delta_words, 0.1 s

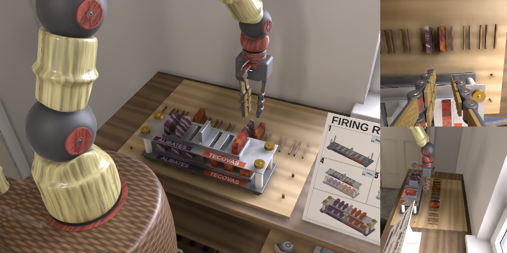R 126 772 1006, -1 100 -1, 88 0 -47, 25. Base. Camera 956, -5 63 77, 100 8 0

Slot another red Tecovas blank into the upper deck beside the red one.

R right 17 down 34 away 33 tipaway 1 B500500500
